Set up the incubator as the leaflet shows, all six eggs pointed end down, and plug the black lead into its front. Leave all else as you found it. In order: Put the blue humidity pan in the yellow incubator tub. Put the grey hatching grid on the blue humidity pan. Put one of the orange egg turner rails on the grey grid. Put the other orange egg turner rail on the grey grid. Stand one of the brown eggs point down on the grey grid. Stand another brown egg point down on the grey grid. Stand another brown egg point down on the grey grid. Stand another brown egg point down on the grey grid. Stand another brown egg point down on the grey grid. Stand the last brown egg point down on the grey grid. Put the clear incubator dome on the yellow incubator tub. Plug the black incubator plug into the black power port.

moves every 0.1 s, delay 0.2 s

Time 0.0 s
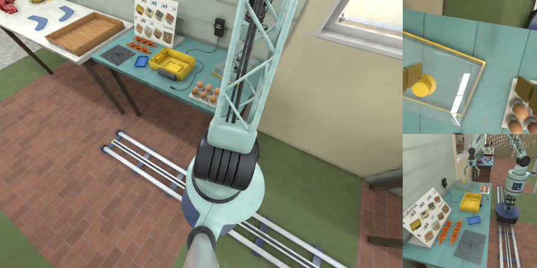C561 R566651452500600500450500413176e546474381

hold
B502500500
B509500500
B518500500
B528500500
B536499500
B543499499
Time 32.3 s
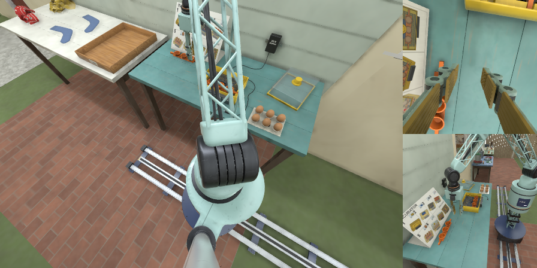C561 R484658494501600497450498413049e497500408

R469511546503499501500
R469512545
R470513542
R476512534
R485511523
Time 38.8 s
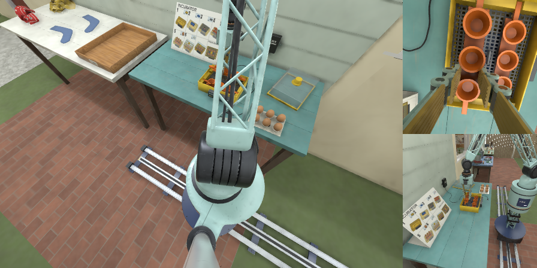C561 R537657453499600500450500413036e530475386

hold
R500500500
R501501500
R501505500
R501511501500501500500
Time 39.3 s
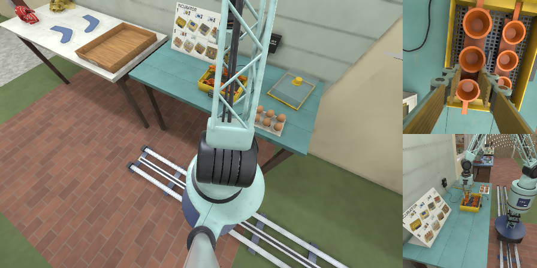C561 R537657453500600500450500413036e530476386

R500516501
R500518500
R500516499
R500514500
R500511500
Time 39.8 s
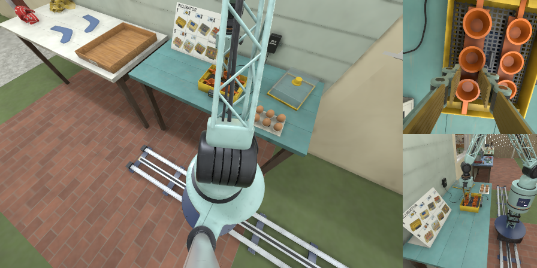C561 R538665453500600499450499414036e531480392

R500509500
R500505500
hold
R500500500
hold
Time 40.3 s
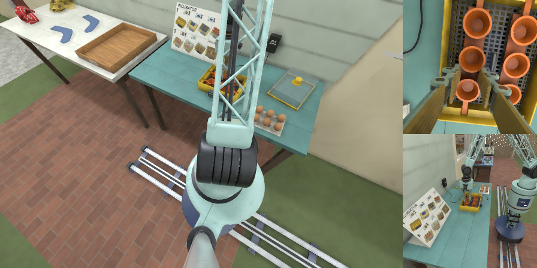C561 R538669453500600500450500414036e531483394

R500500500500500500510
R500500500
hold
hold
R500498500
R500490500
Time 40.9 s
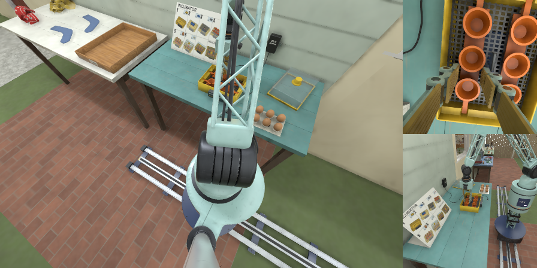C561 R538669453500600500450500414046e531483394

R499480500
R493466499500503500500
R486457498500506500500
R473460496500510500500
R462471495499515500500
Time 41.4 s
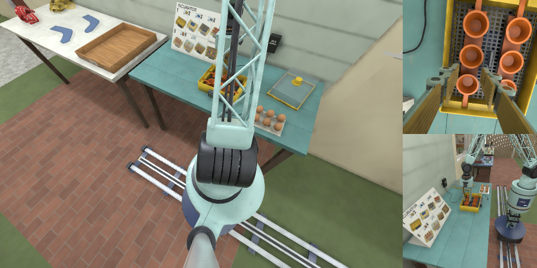C561 R536658453500600500447500415046e528474385

R455484495499518500500
R454492494499518500510
R454500494499518501500
R453505494499519501500
R453507493500519502500
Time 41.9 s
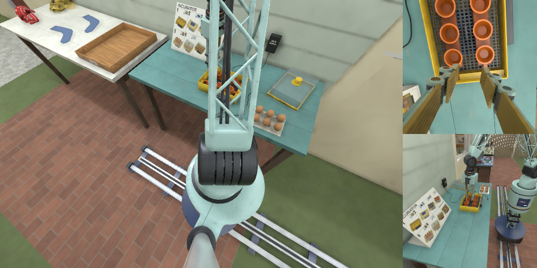C561 R515647450502600500425501434047e514468378

R453509493500518502500
R454512493500518502500
R456515494500517501500
R467516495500513501500
R480516498500508502500
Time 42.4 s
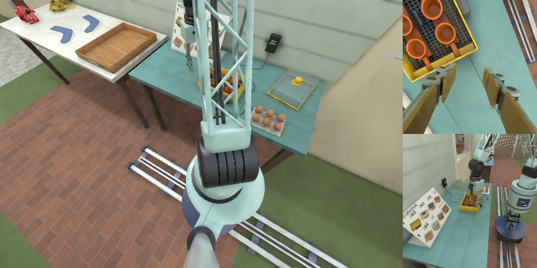C561 R490651447502600500407502464056e499471380

R493511499
hold
R500499500
hold
hold
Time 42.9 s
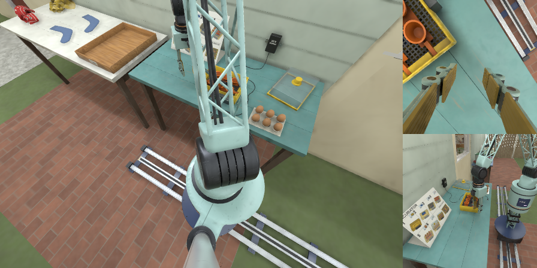C561 R483656446501600500404501473056e496473382

hold
B498500500
B493500500
B485500500
B476500500
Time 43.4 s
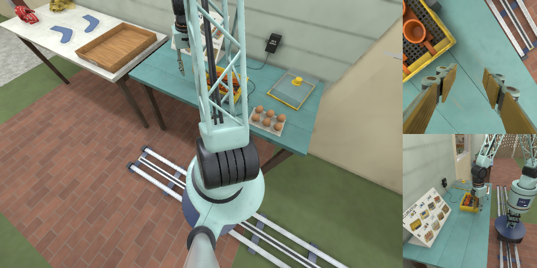C561 R483657446500600500404500473056e497473382

B469500500
B462500499
B456500499
B450500500
B444500500
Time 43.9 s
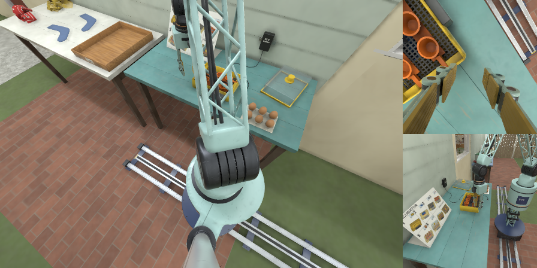C561 R483657446501600500404500473056e499473381

B440500499
B436501499
B434501499
B432500500
B432499500
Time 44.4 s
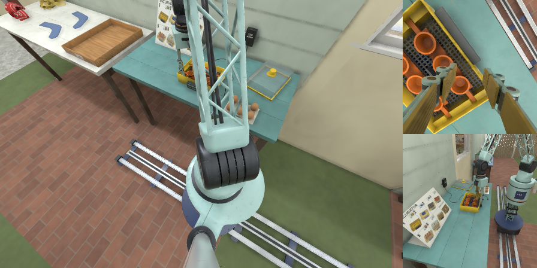C561 R483657446500600500404500473056e500473381

B432500499
B433501499
B435500499
B438499500
B442500500
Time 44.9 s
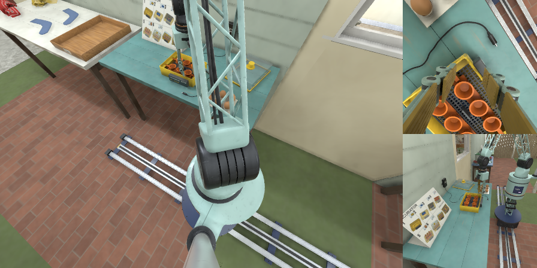C561 R483656446500600500404500473056e499473381

B446501500
B452500499
B458499499
B465500499
B472500500
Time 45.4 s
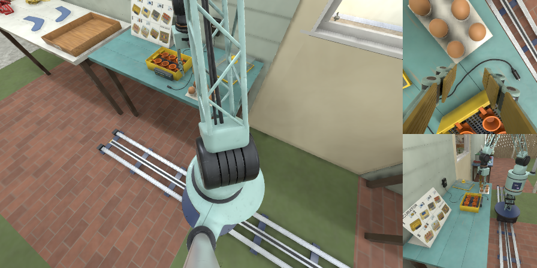C561 R483656446500600500404500473056e498473381

B480500500
B488500500
hold
hold
hold
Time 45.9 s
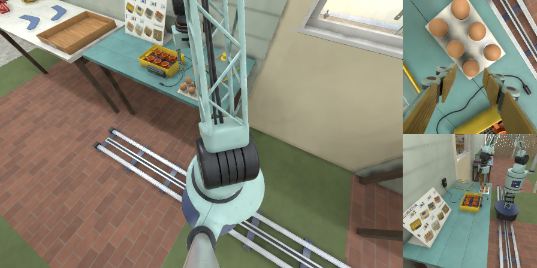C561 R483656446500600500404500473056e496473382

hold
hold
hold
R498506501
R497513502
R496521503500499500500
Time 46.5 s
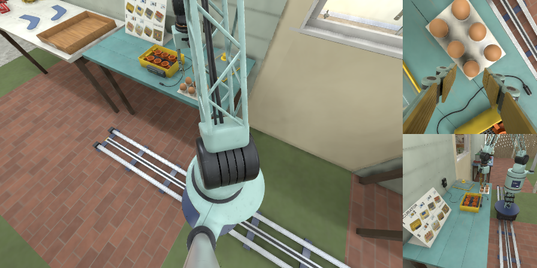C561 R483657446500600500404500473056e496474383

R496524503
R497525502
R499523501
R500519499
R500515499
